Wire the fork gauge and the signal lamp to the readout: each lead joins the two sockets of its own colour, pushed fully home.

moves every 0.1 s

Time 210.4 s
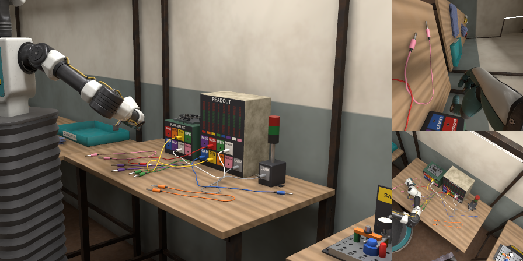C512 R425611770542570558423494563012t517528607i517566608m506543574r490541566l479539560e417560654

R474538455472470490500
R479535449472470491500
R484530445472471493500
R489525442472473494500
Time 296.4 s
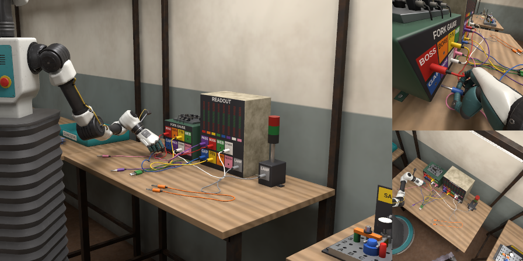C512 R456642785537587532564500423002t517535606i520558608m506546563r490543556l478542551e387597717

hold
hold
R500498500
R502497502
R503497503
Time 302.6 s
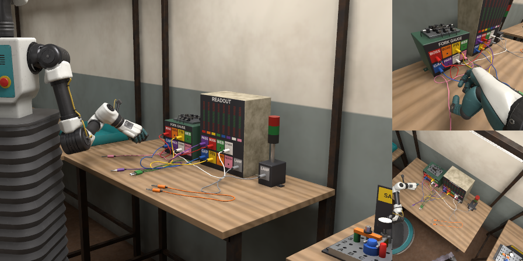C512 R430625775513582555597500477012t517528606i517566608m506544575r490540566l479539559e381602680

R481503499497463501500
R481502500497463500500
R482502500498463500500
R482503500498463500500
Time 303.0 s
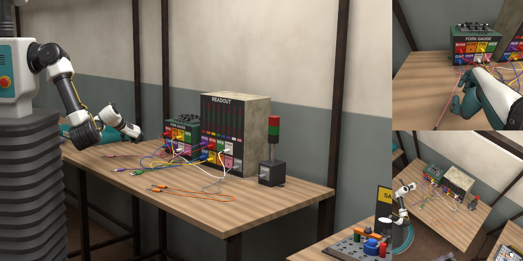C512 R422627774484585551596500530012t517528606i517566608m506544575r490540566l479539559e394593663

R482503500497463499500
R483503501497463498500
R483502502498463498500
R482502502498464499500
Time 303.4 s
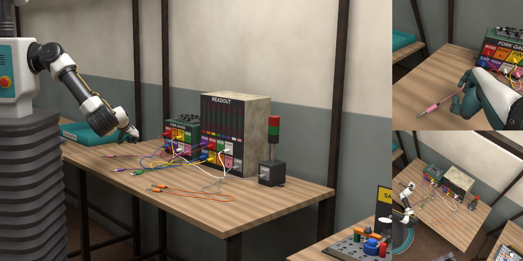C512 R414628773465587536571499570012t517528606i517566608m506544575r490540566l479539559e413578658

R483502502498467499500
R485503502499468498500
R486503502499471498500
R486505503499474498500
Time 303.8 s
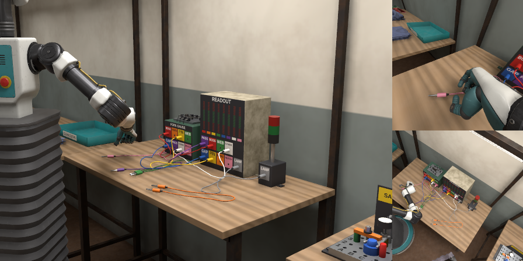C512 R406630773455588513528500596012t517528606i517566608m506544575r490540566l479539559e423570663

R485510504499477498500
R483515504500481499500
R485515505500488499500
R489512504
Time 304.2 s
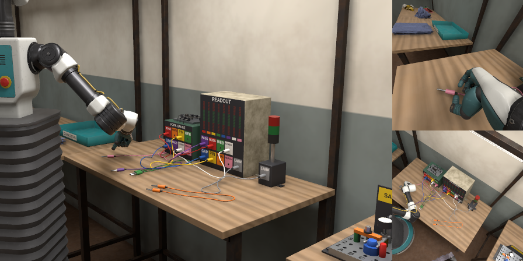C512 R400636774454589503506500600012t517528606i517566608m506544575r490540566l479539559e418578669

R494507502
R497503501500499500500
hold
hold
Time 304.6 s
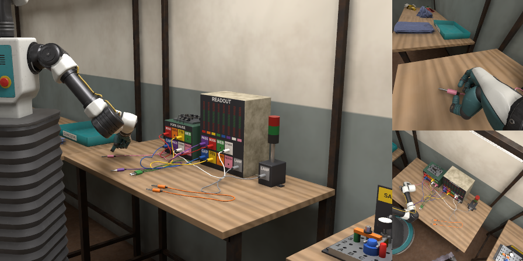C512 R400638774454589502505500600012t517528606i517566608m506544575r490540566l479539559e415582670

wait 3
R499499501
R499500502
hold
hold
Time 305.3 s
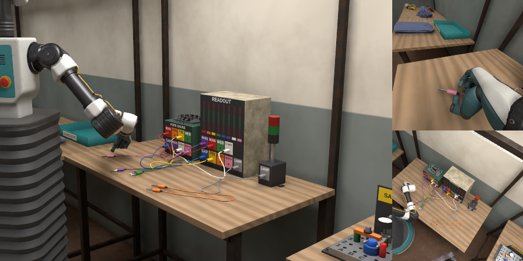C512 R400638774454589502505500600012t517528606i517566608m506544575r490540566l479539559e414582670

hold
R495501504500494499500
R492506507500488499500
R492514507500488500500
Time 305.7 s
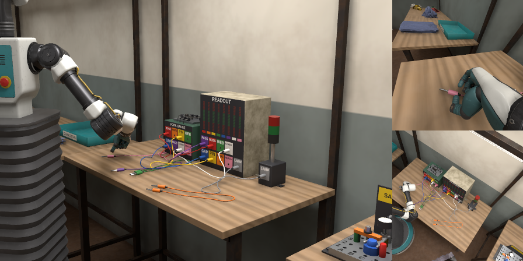C512 R398640776455589499496500600012t517528606i517566608m506544575r490540566l479539559e412585673

R494521505499492500500
R496520503
R498514501500499500500
R499507500
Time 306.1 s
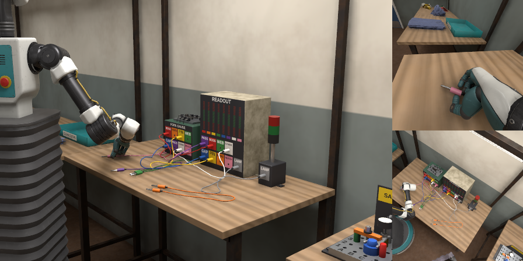C512 R397647777455589495489500599012t517528606i517566608m506544575r490540566l479539559e407590678

hold
hold
hold
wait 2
R500500500
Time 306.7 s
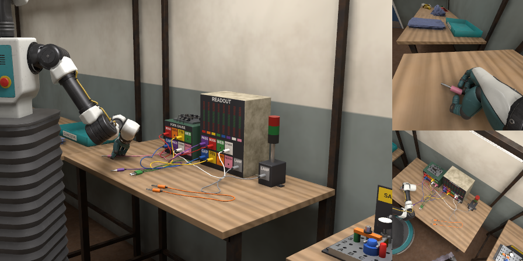C512 R397648777455589495489500599012t517528606i517566608m506544575r490540566l479539559e406591678

hold
hold
Rt499501500i500499500
R500500500t500505500i501495500
R501500500
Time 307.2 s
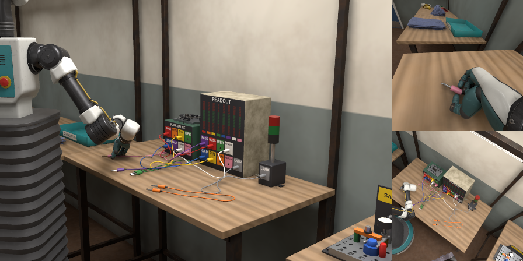C512 R397648777455589495489500599010t518529606i518565608m506544575r490540566l479539559e407591678

Ri501495500
Ri500495500
Rt499501500i500495500
Ri499500500
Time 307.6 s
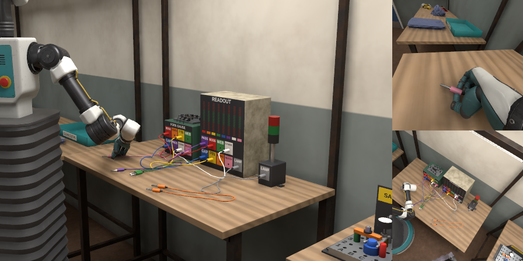C512 R397648777455589495489500599004t518533606i518559608m506543575r490540566l479539559e407590678

Rt500503498i501495498m500500499r500501499
Rt501509496i502491495m500500497r500500497l501500498
Rt501512494i502487493
Rt500508496i501492496m500500497r500500497l501501497
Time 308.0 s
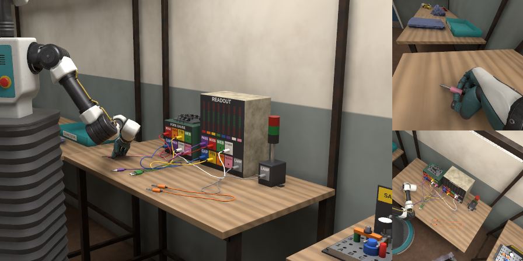C512 R397648777455589495489500599001t518534605i518557607m506543572r490540564l479539557e407590678

Rt500505498i501495498m500500497r500500497
Rm500500497r500500497l500500498
R499497501t500506497i501493497m500500497r500500497l500500498
R501488500500501500500t501510495i502490495m500500497r500500497l500500498
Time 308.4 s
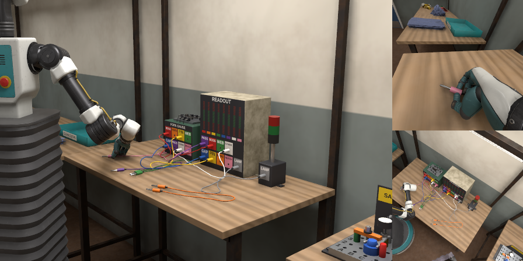C512 R397648777455589495489500599001t518534606i518557608m507544568r491540560l479540555e407590678

R504476500500503500500m500500497l500501498
R508466499500510500500t501507497i502492496m500500497r499501498l500501498
R511461498500516499500m500500497l500501498
R511464497500519500500m500501498r500501498
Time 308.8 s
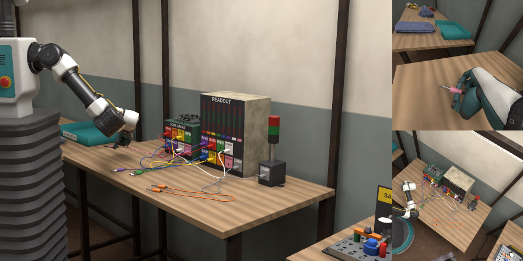C512 R401636776455590501502500600001t518534606i520557608m507544564r490541558l479541552e416581672

R510468497500519500500t501510495i501490494m500501498r500501499l500501499
R509473498500518500500t501511494i501489493m500501499l500501499
R508476499500517500500t502513493i502487492r500502499
R506481499500514501500t502514492i503486492
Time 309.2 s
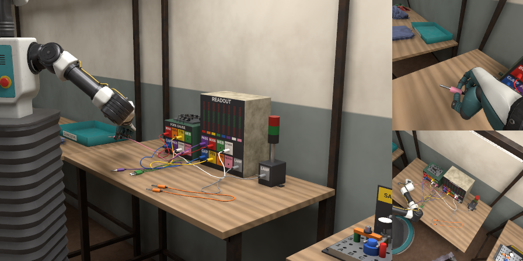C512 R406624775457590513528500596001t518534606i518557607m507545563r490542556l478542551e425569666

R504486499500510501500t502516492i503485491
R501493500t502514492i503486492
R499497501500502500500t501509495i502491495m500500499r499501499
Rt501507497i501493497
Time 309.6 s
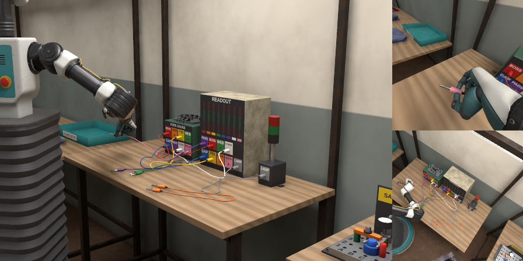C512 R407621775458589517537500593002t518534606i519557608m507545562r490543556l478542551e428563665

hold
hold
Rm500500501
B500499497
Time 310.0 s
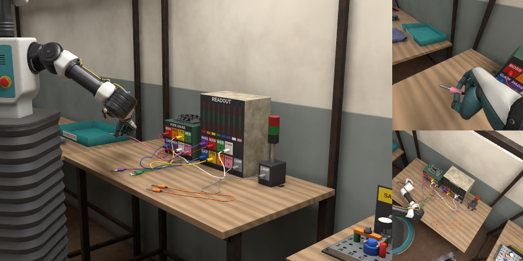C512 R407621775458589517537500593002t518534606i518557608m507545562r490543555l478542551e428563665

B499496486
B498491471
B496486457
B495482444
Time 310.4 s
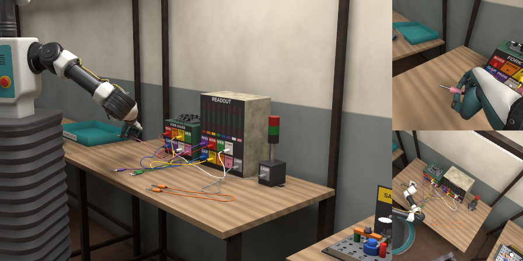C512 R418621765460589520546500589002t518534606i518557608m507545563r490543555l478542551e429563655

B494479436
B493477429
B493477427
B493478428
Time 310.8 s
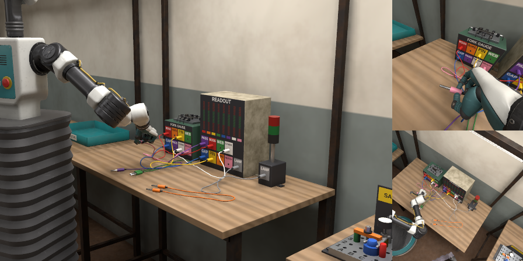C512 R438621740464589528562500579002t518534606i518557608m507545563r490543555l478542551e427563629

B494479433
B494481440
B496484450
B497489464
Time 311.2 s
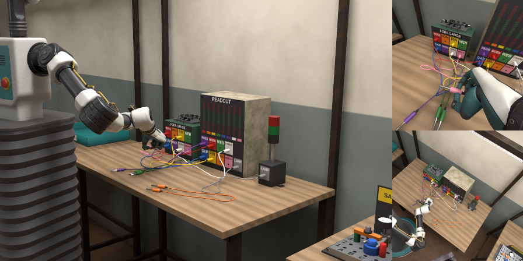C512 R452621711470589534576500565002t518534606i518557608m507545563r490543555l478542551e421563606

B498494479
hold
hold
hold
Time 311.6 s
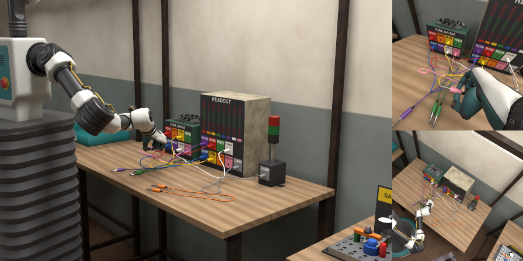C512 R452621708471589535577500564002t518534606i518557608m507545563r490543555l478542551e419564602

hold
hold
hold
hold
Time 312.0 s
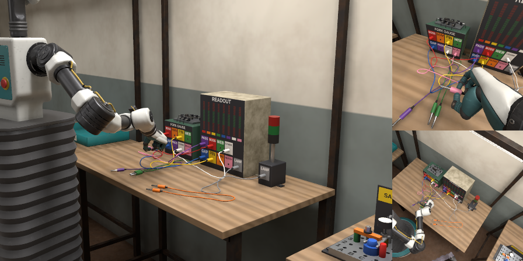C512 R453621708471589535577500564002t518534606i518557608m507545563r490543555l478542551e419563602

hold
hold
hold
R506498500500508500500
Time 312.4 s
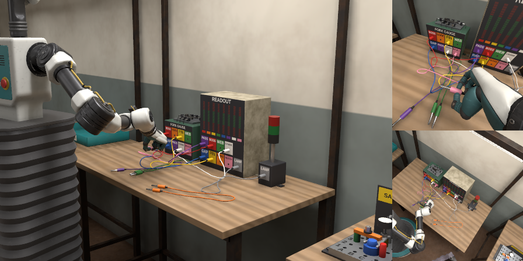C512 R453621708472589535578500563002t518534606i518557608m507545563r490543555l478542551e419563602

R514498498500516500500
R522498496501525500500
R528497496501531500500
R531496496501535500500i502491495
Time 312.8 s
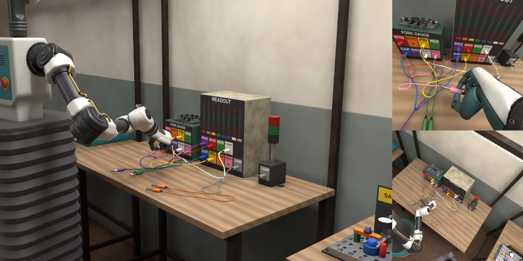C512 R464620706486589544595500530002t518534606i518557608m507545563r490544555l478542551e413571604

R531496496501537500500t501509495i502490494
R532496496501537500500t502511494i503488492
R533497496501537500500t502513494i503487492
R534498495501537499500t502514492i503486491
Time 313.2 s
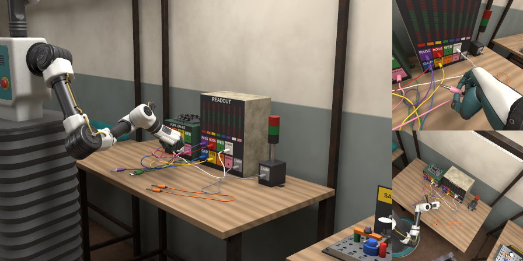C512 R478619704511588547597500477002t518534606i518557607m507545563r490544555l478542551e404589619

R534500492501536499500t502516491i503485490
R537507487500535499500
R542515482500532499500
R545523480500526500500
